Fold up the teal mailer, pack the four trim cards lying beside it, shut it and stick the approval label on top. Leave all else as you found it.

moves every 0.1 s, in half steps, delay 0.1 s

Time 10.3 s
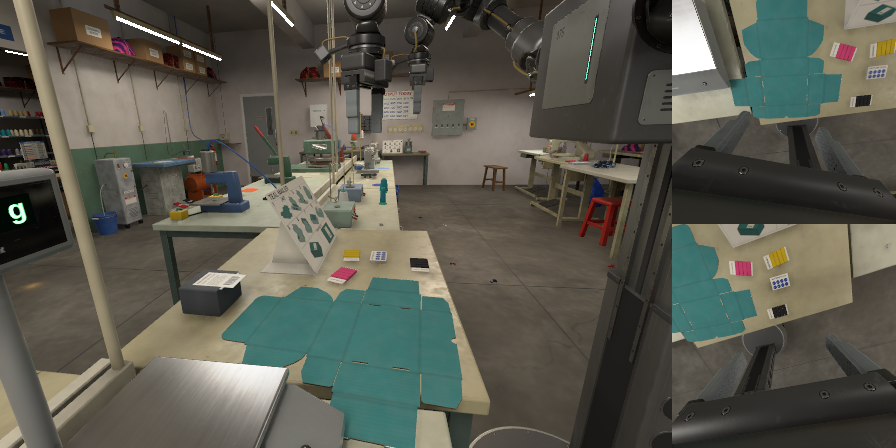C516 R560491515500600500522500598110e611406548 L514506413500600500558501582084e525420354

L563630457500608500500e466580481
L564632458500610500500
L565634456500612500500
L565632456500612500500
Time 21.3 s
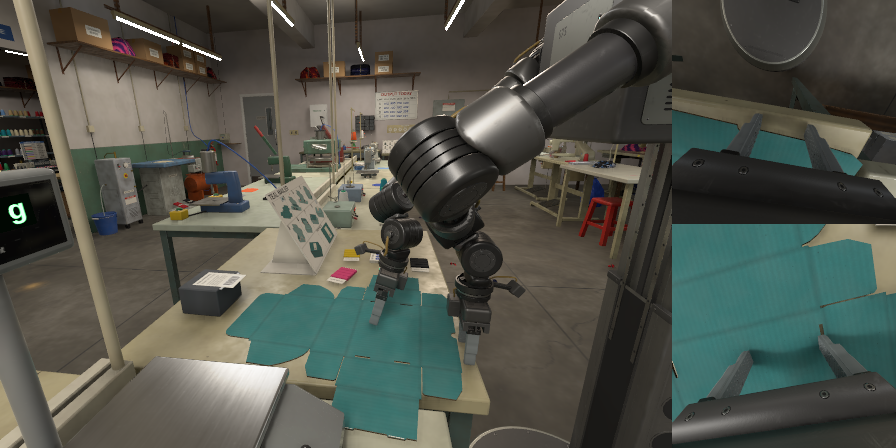C516 R520613433474596506525500597091e563522482 L562614394499600500480500402060e529514351

R510522541
R508522536
R506522535
R508522534
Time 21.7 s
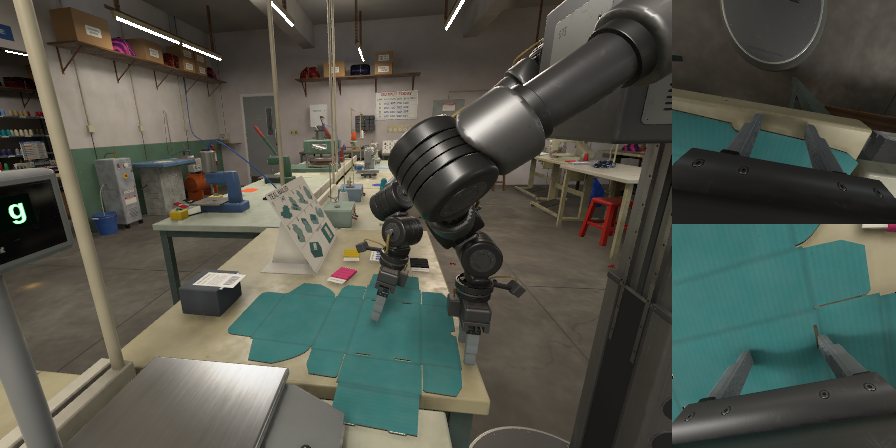C516 R521613437475597506525500597091e564523486 L562614394498600500480500402059e529514351

R504522522
R502522513
hold
R502522510
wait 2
L496502502
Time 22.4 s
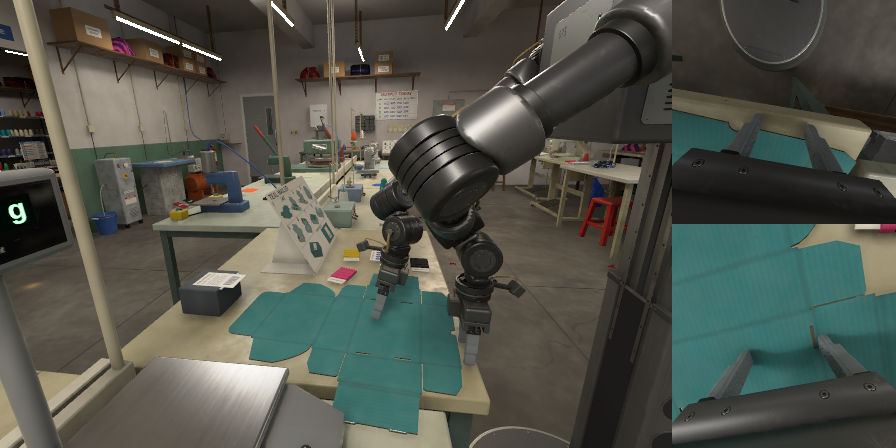C516 R522613438475597507525500597092e564523487 L562614394498600500480500402060e529514351

L491500498500498500500
L487500497
L486500498
L487500502
hold
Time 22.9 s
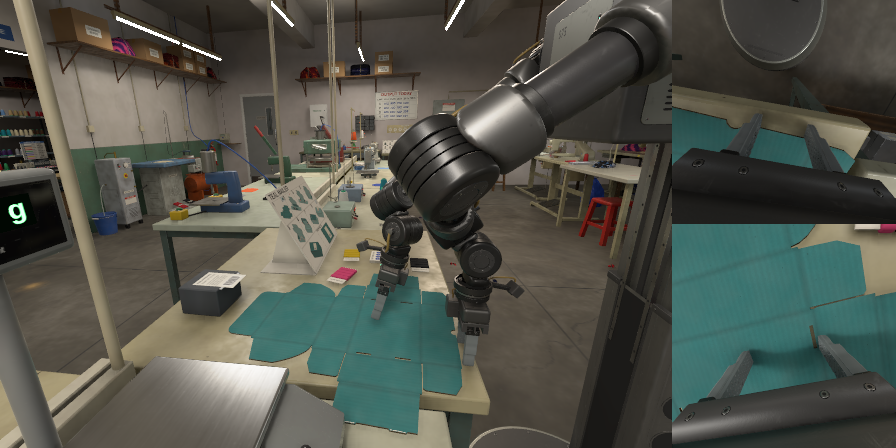C516 R522613438475597507525500597092e564523487 L561614393499600500480500402060e528513350

hold
R502522510
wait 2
L489502504501498501500
L488500505504498501500
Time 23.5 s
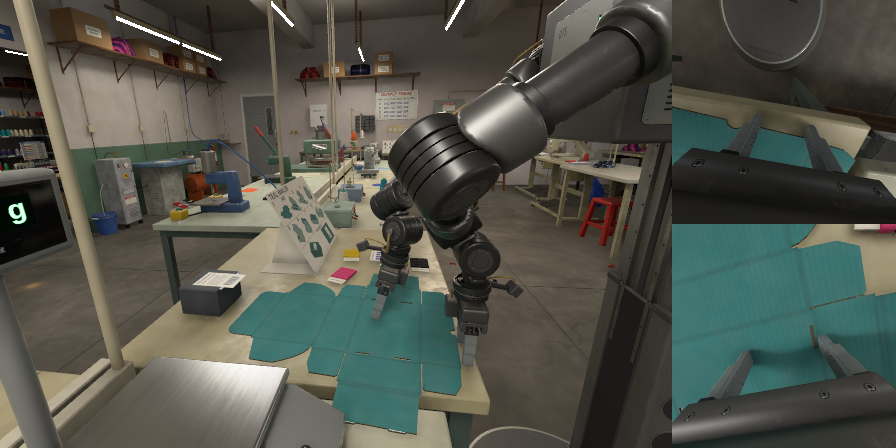C516 R521613438475596507525500597091e564523487 L561614393499600500480500402060e528513350

L488500505507498501500
L489498504507498501500
L489498504507498501500
L490498505506498500500
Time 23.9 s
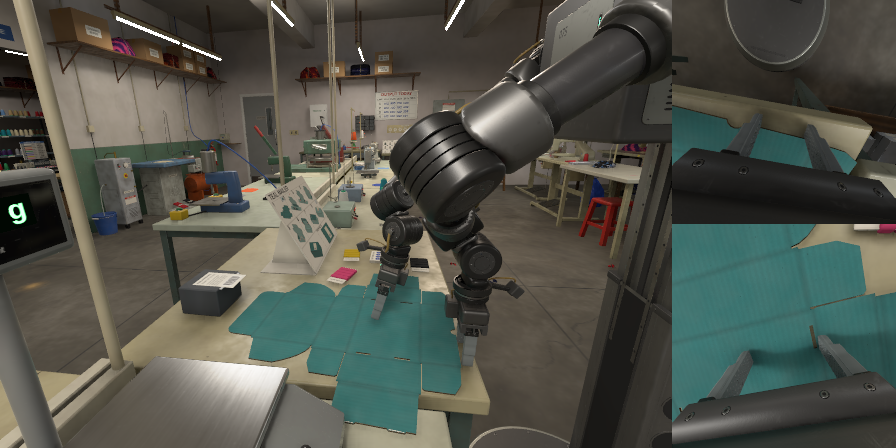C516 R521613438475596507525500597091e564523487 L561614393500600504479504402060e528513346

L488500505504502501500
L488500505503506505500
L488500505505508515500
L489498504509508526500
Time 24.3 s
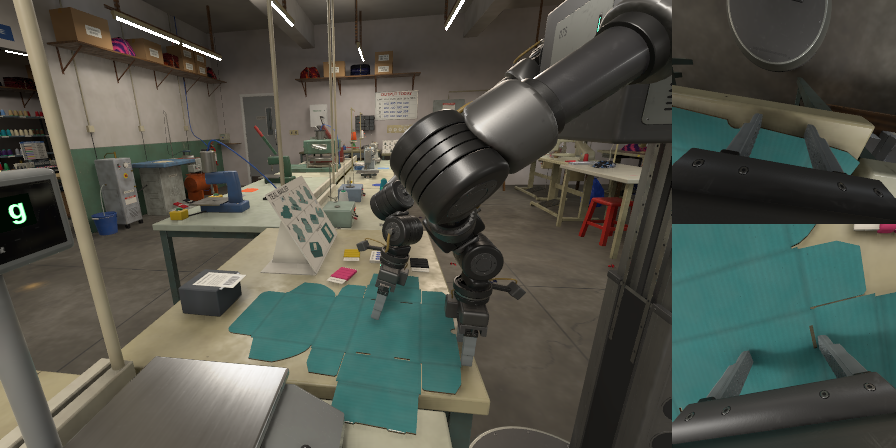C516 R521613438475596507525500597091e564523487 L560613393499600506476505403060e528513345

L489498504511504533500
L490498505511502536500e520532486
L489498506511500536500e526538480
L489498506511500536500
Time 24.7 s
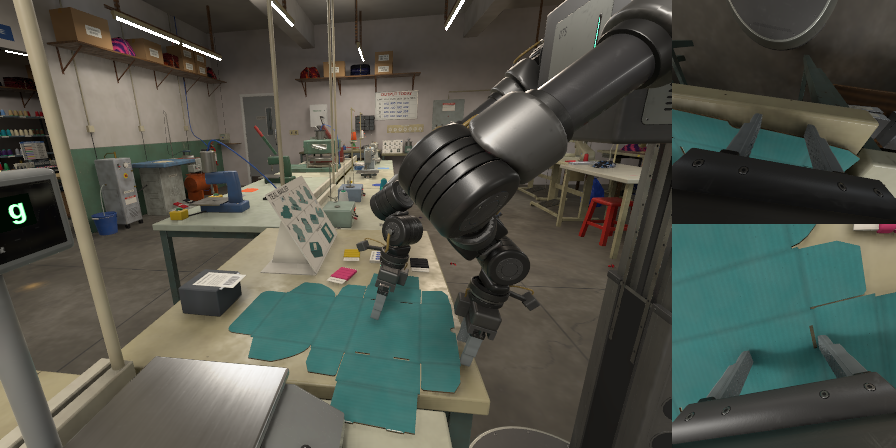C516 R521613438475596507526500597091e564523487 L560613393475596513472506404060e532519343

L489498506511500536500
L490498505511500533500
L490498505507500522500
hold
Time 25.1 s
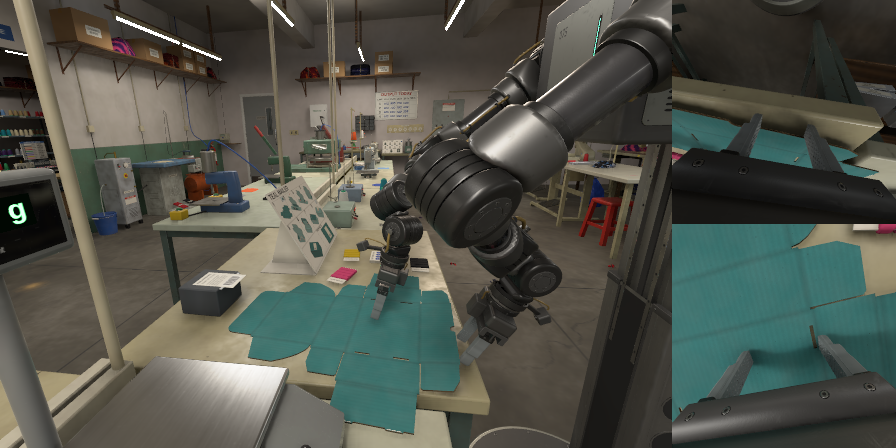C516 R521613438474596507526500597091e564523487 L560612393457588518471505404060e533520346

hold
hold
L489488506500498500460
L485474508500496500460
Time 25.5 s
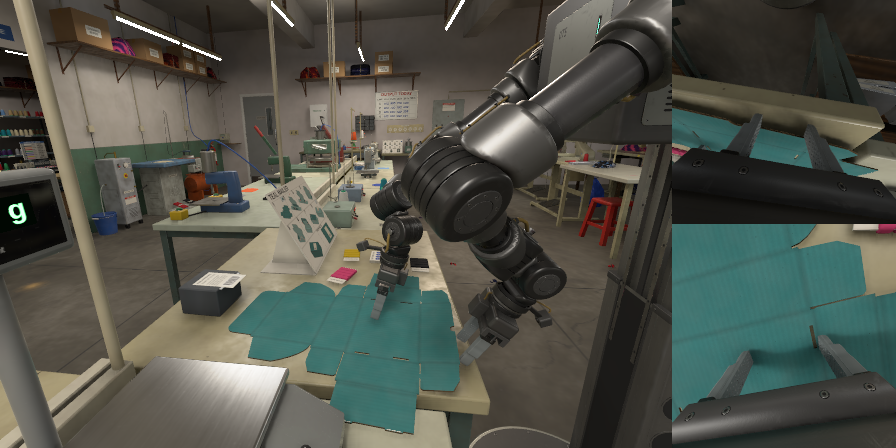C516 R521613438475596507526500597091e564523487 L559612393455587518472505404060e532520349

L474460512500496497460
L461454514501500493460
L444454512506504487473
L439458515512508484500
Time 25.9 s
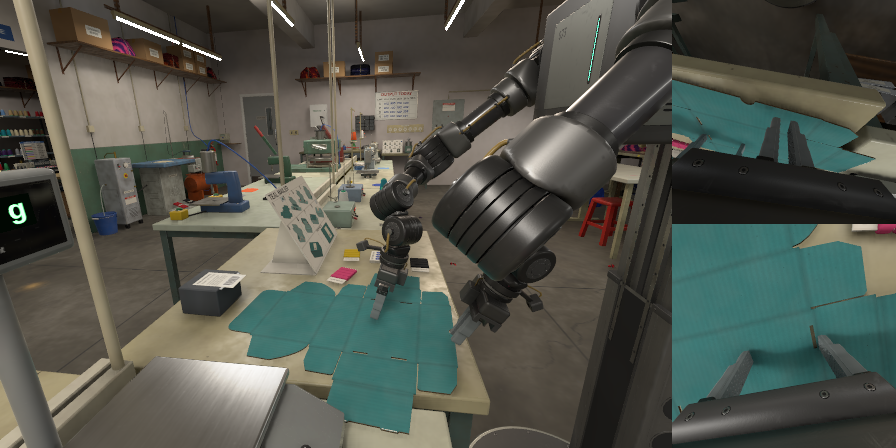C516 R521613438474596507526500596091e564523487 L553604395459590518473508404000e538523329

L436468515516510482500
L440480514519510479500
L440492508522510482500
L440498508522510485500
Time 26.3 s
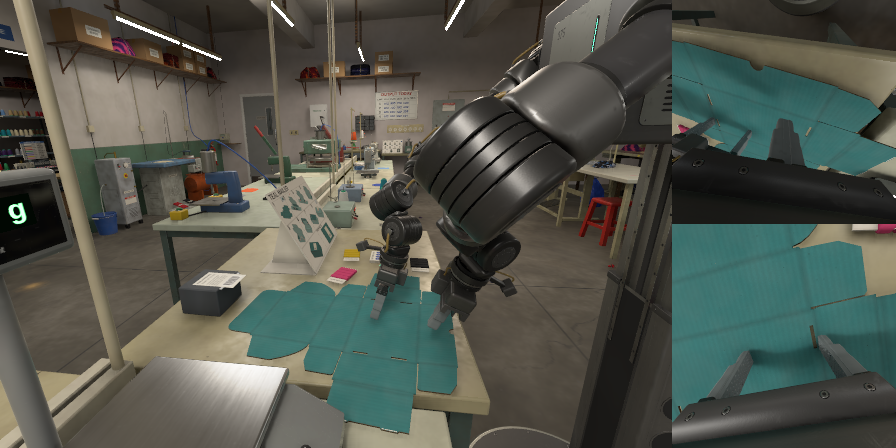C516 R521613438475596507526500596091e564523487 L542599398472591531469522407000e531509321

L444508506521508489500
L451512507516506491500
L463516505511504494500
L472516505507504498500
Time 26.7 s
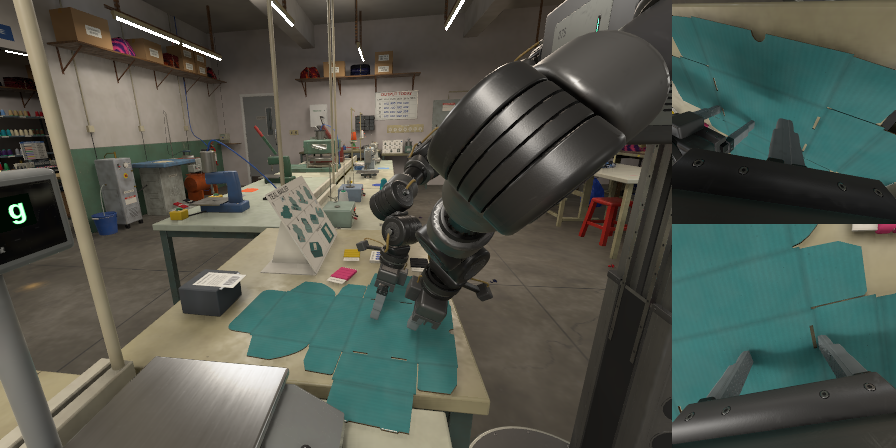C516 R521613438475596507526500596091e564523487 L533601398479588542467534412000e532506315

L482514503
L487510502501500499500
hold
hold
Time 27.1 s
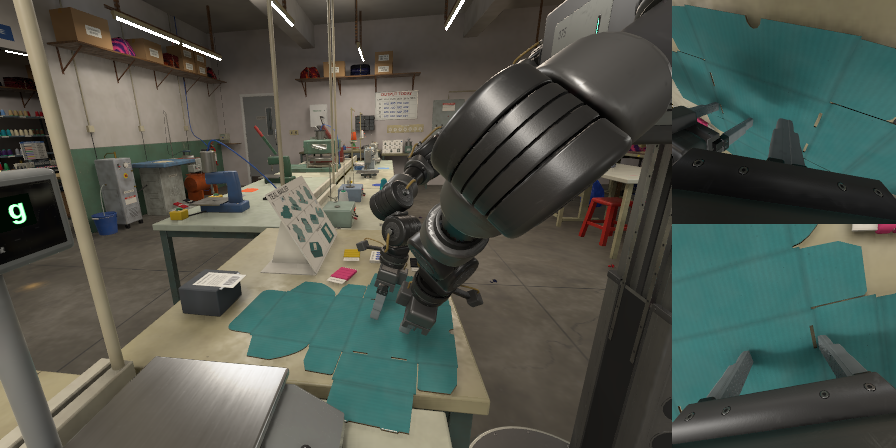C516 R521613438475596507526500596091e564523487 L530603399480588544466536413000e532507315

L499502501500500500500
hold
hold
L494490492500500500540
L488478484500500500540
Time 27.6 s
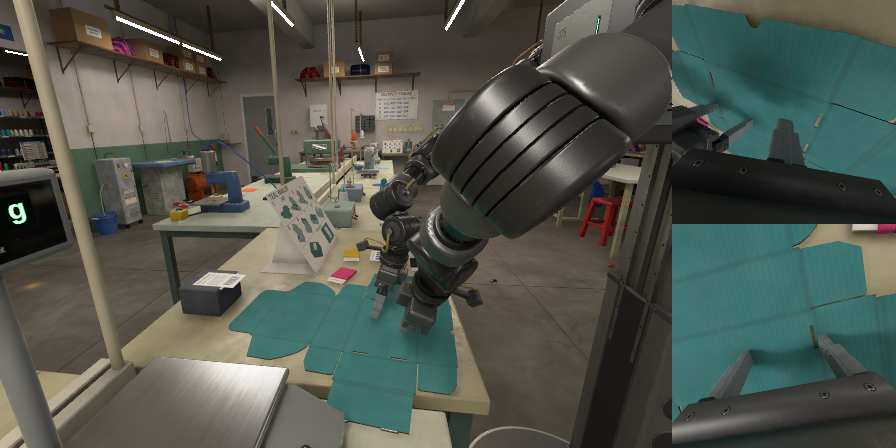C516 R521613438475596507526500596091e564523487 L530603399479588544466536413000e532506315

L477472477500500500540e493468481
L470478479500500500540
L462484480500500500540
L456490483500494497537
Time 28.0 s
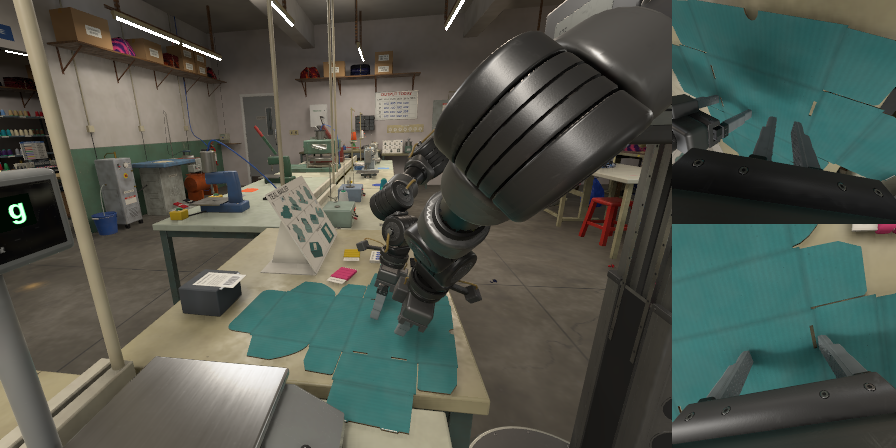C516 R521613438474596507526500596091e564523487 L526598395479587544466536413037e531501311

L452494484502468480500
L449498485505434461500
L449498485505406449500
L449500485505394446500e488494519
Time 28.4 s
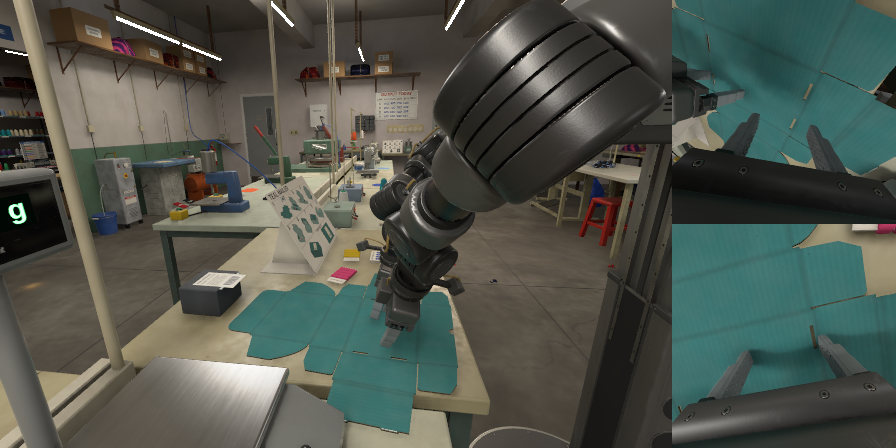C516 R521613438475596507526500596091e564523487 L519597392481589541489540409066e531499310

L448502486503388449500
L447502488501386450500
L451506489499386453500
L450508490497386455500
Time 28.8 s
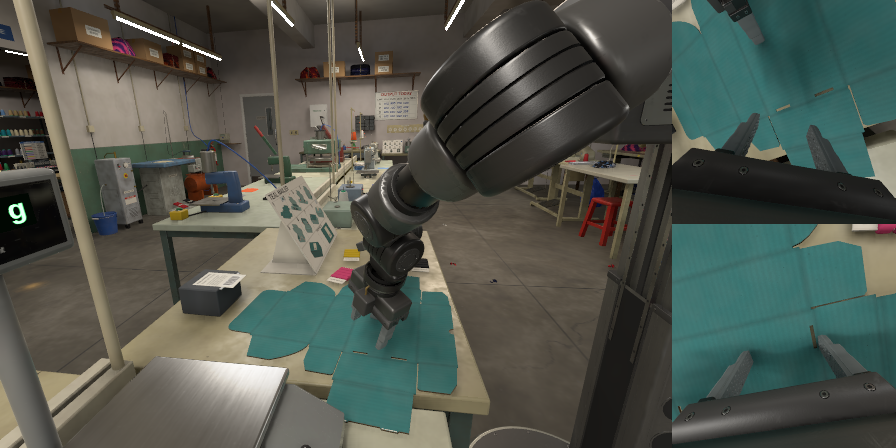C516 R521613438475596507526500596091e564523487 L508596388487594531572531438066e528499315

L451512494496386459500
L450514496495386463500e489516552
L456518498492390469500e489518557
L458520503491392471500e492518560
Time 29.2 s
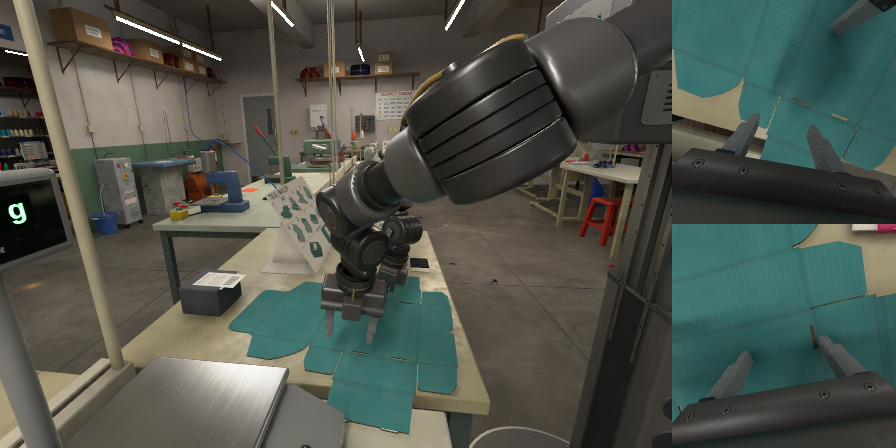C516 R521613438475596507526500596091e564523487 L500598387492597522600508497066e527502322

L462524504490396475500
L463526505490400478500
L471530506489406482500
L475532504489414485500
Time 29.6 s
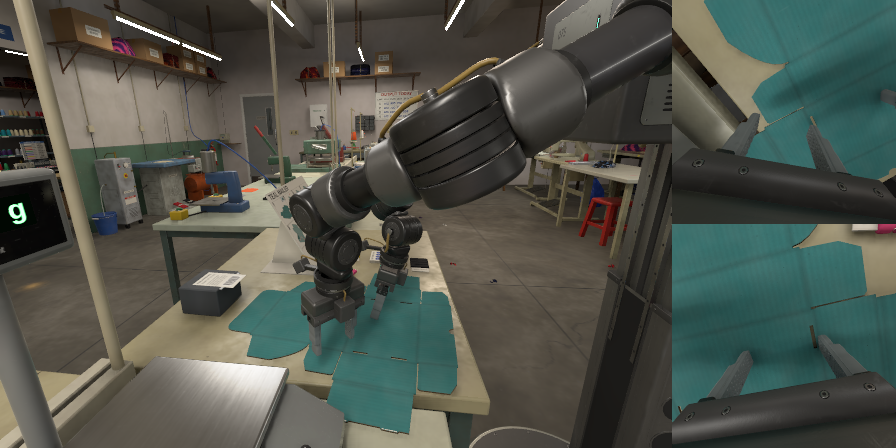C516 R521613438475596507526500596091e564523487 L492603387498599512572493569066e526508337

L482530503491430489500
L486528501491446492500
L490526502494468498500
L490524502
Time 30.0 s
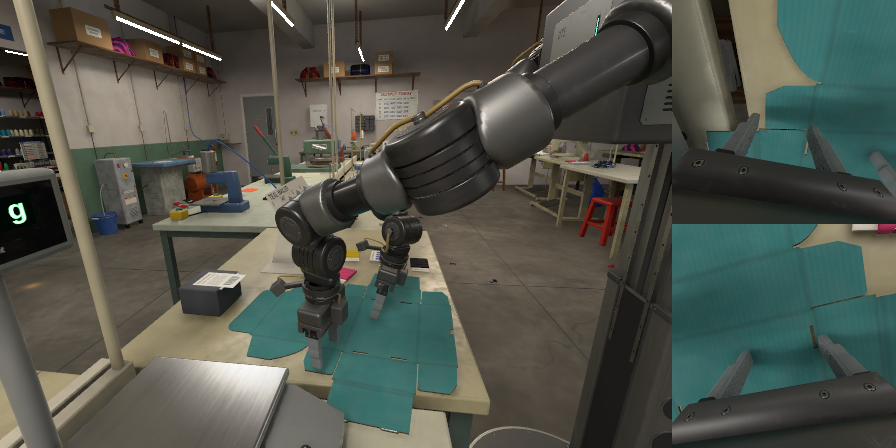C516 R521613438475596507526500596091e564523487 L490608387502600506537493593066e527511346

L494522500
L494518500
L499514501
L497510503
